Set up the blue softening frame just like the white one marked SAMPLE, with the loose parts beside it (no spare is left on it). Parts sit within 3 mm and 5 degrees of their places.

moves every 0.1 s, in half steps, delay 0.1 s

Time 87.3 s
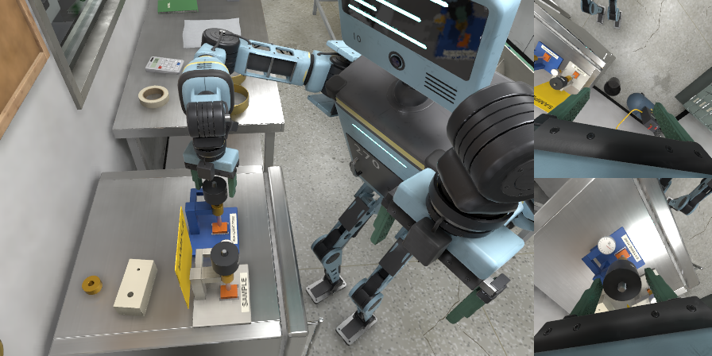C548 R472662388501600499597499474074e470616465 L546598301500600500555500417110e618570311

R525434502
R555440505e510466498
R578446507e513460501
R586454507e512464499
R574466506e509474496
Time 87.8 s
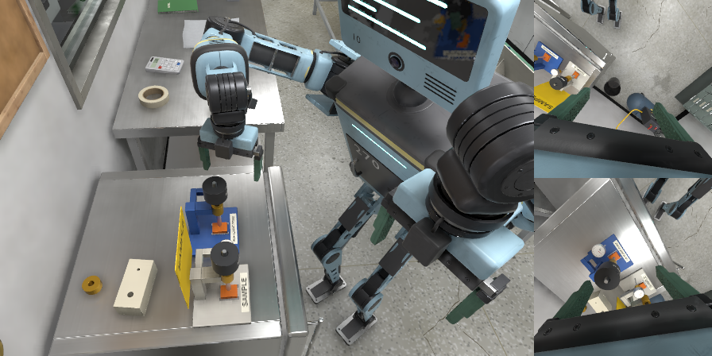C548 R488647390501600499597499474110e473607465 L547598301500600500555500417110e618570311

R550476504e507480496
R525488502
R508496500
hold
hold
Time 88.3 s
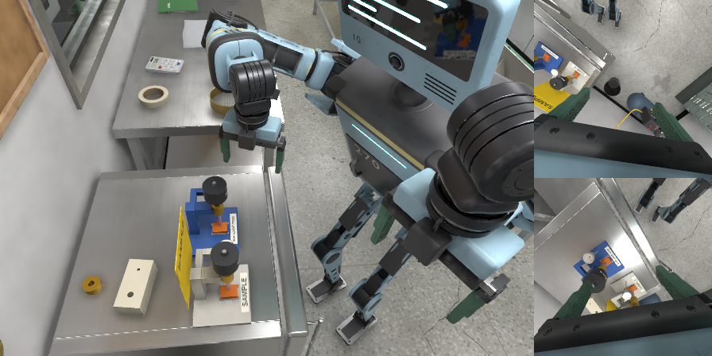C548 R495644390501600500597499474110e474604464 L546598301500600500555500417110e618570311

hold
hold
hold
hold
hold
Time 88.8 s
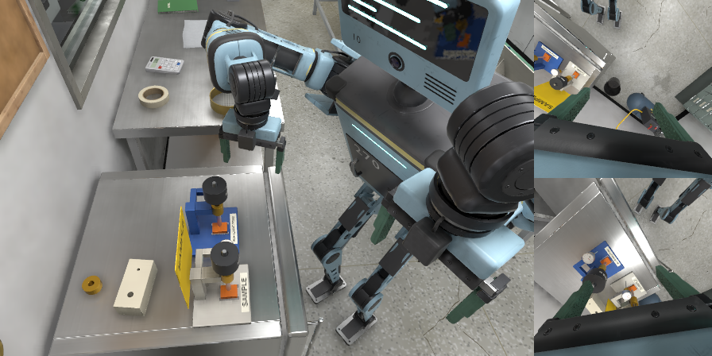C548 R495644390501600500597499474110e474604464 L546598301500600500555500417110e618570311

hold
hold
hold
hold
hold
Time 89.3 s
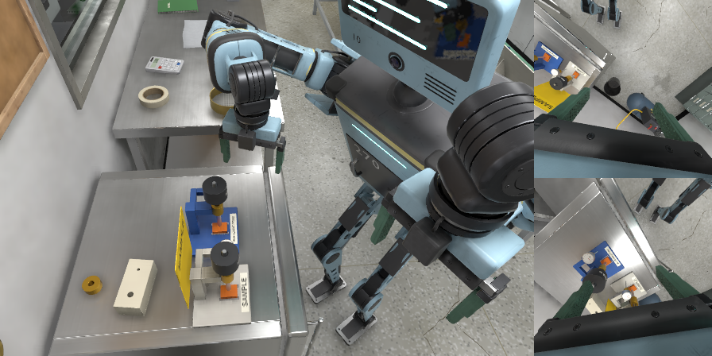C548 R494644390501600500597499474110e474604464 L546598301500600500555500417110e618570311

done
